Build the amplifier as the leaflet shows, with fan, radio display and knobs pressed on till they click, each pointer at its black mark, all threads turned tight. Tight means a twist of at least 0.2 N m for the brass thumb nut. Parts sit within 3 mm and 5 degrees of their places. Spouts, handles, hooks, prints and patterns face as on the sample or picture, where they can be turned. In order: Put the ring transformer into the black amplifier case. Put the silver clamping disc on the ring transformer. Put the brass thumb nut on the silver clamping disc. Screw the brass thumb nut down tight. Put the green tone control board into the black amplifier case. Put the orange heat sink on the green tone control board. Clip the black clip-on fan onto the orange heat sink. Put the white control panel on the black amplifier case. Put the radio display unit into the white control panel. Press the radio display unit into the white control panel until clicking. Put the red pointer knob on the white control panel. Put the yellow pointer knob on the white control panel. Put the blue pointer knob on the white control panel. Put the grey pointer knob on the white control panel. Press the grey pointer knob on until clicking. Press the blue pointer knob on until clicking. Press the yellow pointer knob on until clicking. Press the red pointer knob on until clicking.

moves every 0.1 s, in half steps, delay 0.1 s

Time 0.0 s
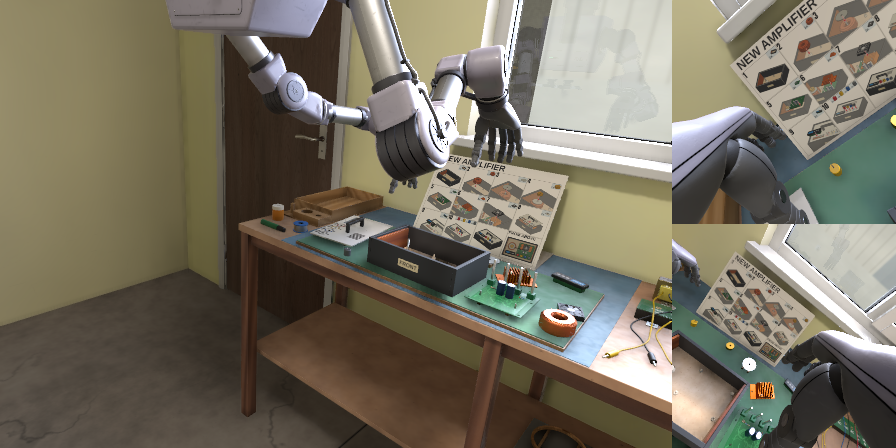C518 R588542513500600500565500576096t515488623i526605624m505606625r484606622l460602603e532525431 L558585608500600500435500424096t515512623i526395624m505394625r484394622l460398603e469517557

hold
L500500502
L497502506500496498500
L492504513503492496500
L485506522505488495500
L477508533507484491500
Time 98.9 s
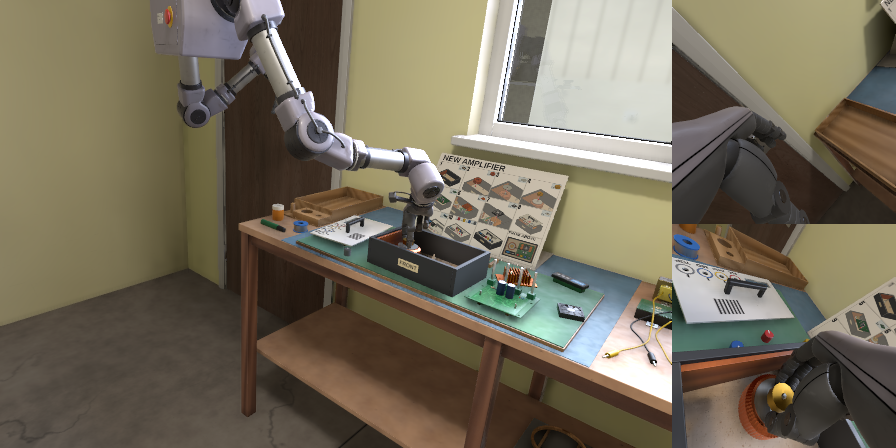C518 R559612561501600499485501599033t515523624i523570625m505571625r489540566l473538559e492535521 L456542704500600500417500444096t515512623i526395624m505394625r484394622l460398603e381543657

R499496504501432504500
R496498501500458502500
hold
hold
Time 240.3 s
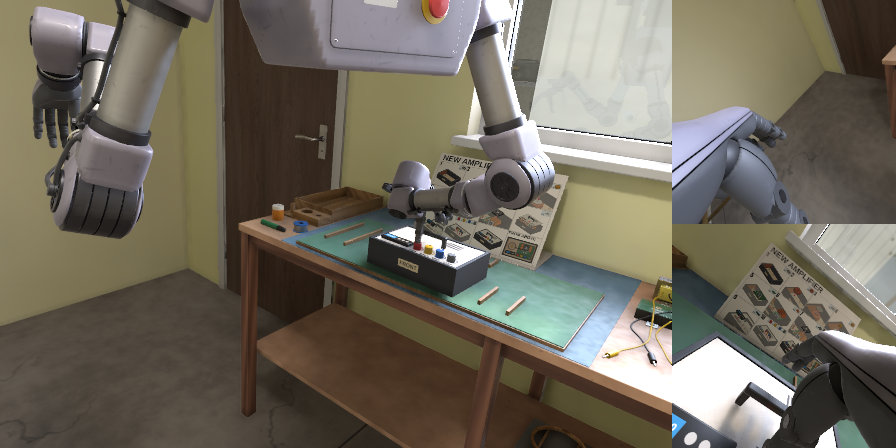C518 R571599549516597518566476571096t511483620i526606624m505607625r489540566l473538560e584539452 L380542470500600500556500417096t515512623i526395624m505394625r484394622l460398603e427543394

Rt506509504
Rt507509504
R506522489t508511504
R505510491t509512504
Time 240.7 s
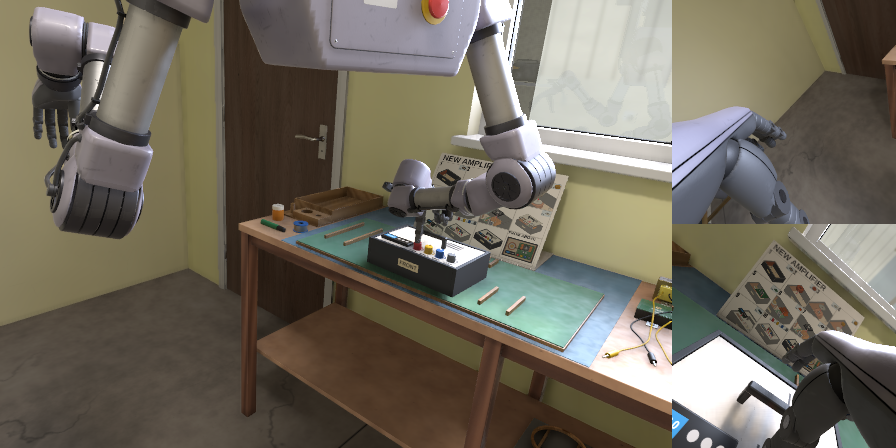C518 R570599549515598517566478571096t512484621i526606624m505607625r489540566l473538560e585539452 L380543470500600500557500417096t515512623i526395624m505394625r484394622l460398603e426543394

R505492493
R504468497t507511503
R502446498
R501438492t498498500
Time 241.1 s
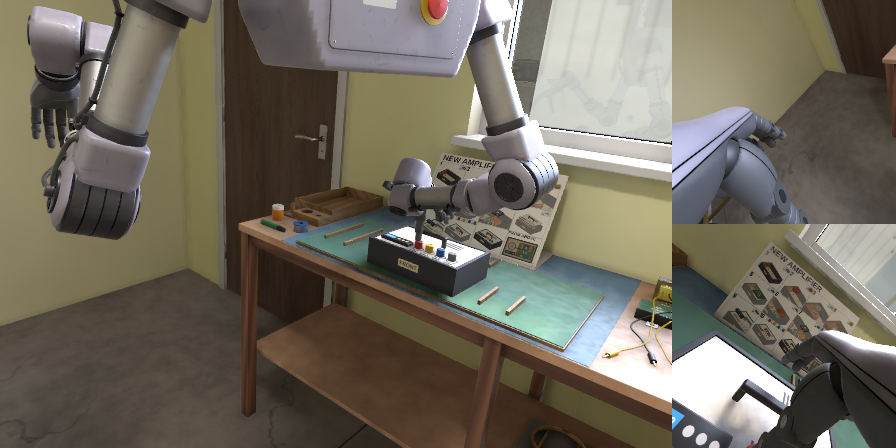C518 R571594548517597518566475570096t520495625i526606624m505607625r489540566l473538560e586538451 L379542469500600500557500418096t515512623i526395624m505394625r484394622l460398603e426543394

R499444476t495493498
R498456455
R496466435t498496499
R495472415
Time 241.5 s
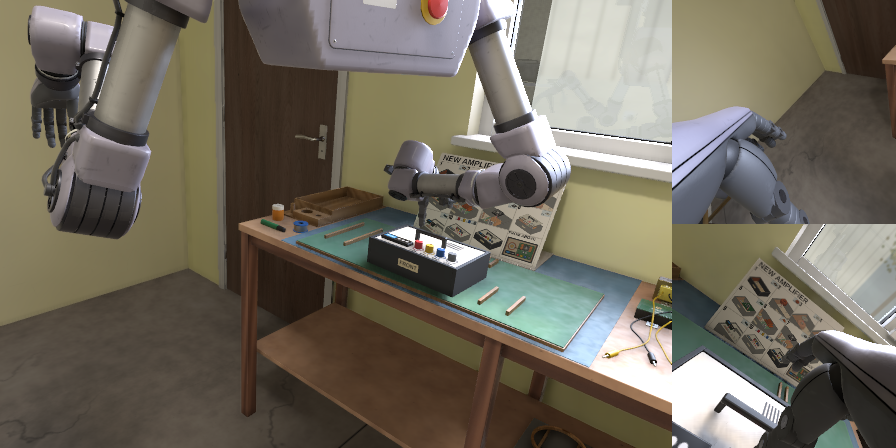C518 R571583541519596520566473570096t516489623i526606624m505607625r489540566l473538560e589535443 L379542469500600500557500417096t515512623i526395624m505394625r484394622l460398603e426543394

R494476408
R494480410
R496484427
R497488449
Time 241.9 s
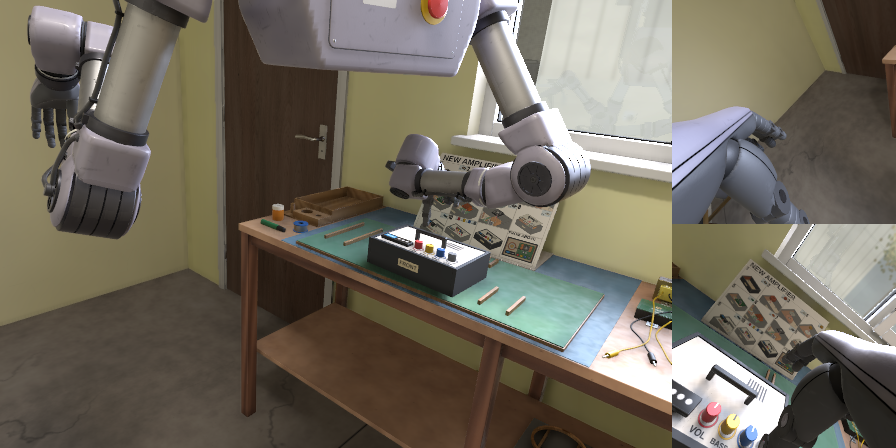C518 R569578523519596520566472570096t516488623i526606624m505607625r489540566l473538560e585529424 L379542469500600500557500417096t515512623i526395624m505394625r484394622l460398603e426543394

R499494474
hold
R500500498
hold
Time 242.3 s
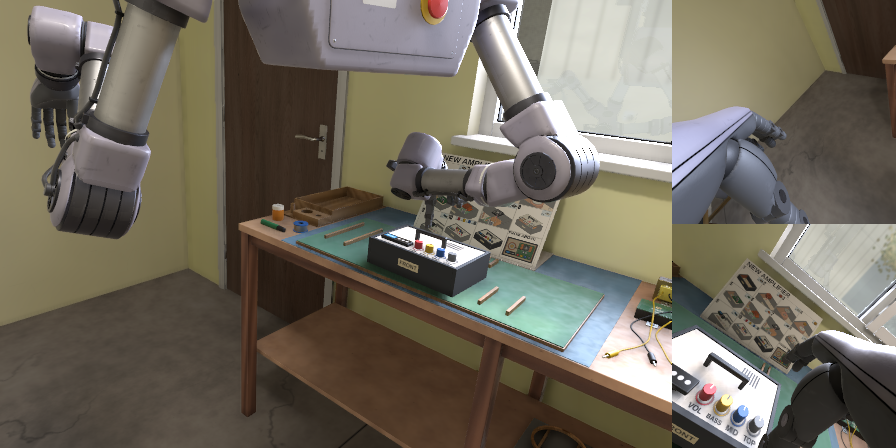C518 R569577518519596520566472570096t516488623i526606624m505607625r489540566l473538560e583528420 L379542469500600500557500418096t515512623i526395624m505394625r484394622l460398603e426543394

hold
hold
hold
hold
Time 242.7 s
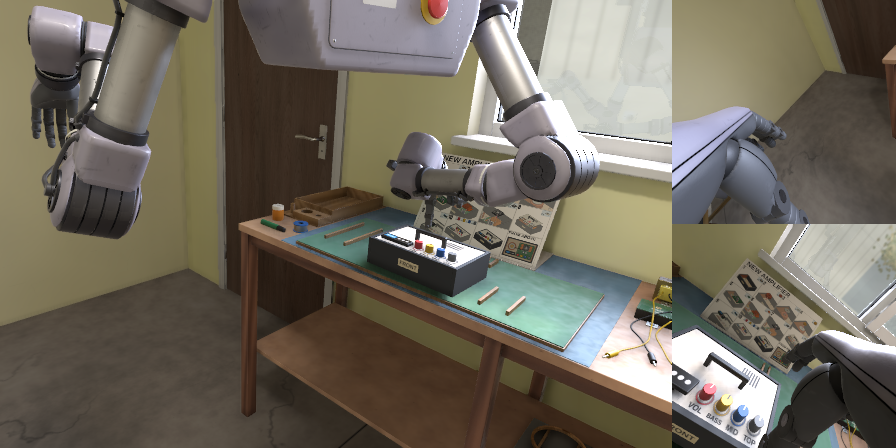C518 R569577518519596520566473570096t516488623i526606624m505607625r489540566l473538560e583528420 L379542469500600500557500418096t515512623i526395624m505394625r484394622l460398603e426543394

hold
hold
hold
hold
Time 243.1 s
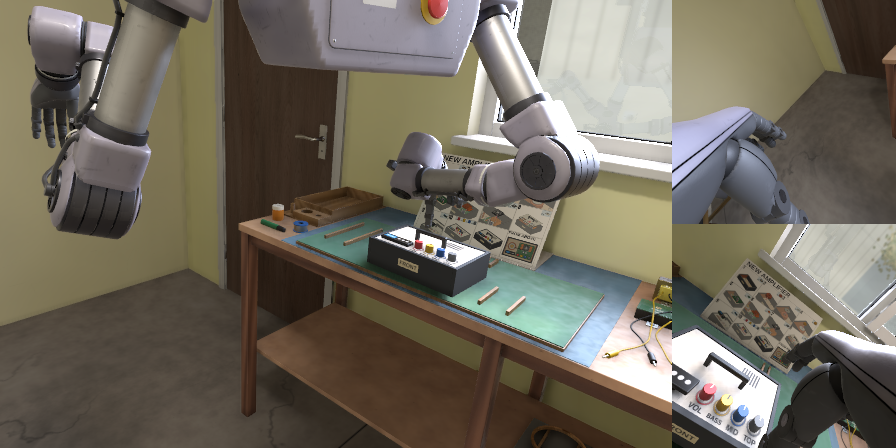C518 R569577518519596520566473570096t516488623i526606624m505607625r489540566l473538560e583528420 L379542469500600500557500418096t515512623i526395624m505394625r484394622l460398603e426543394

done
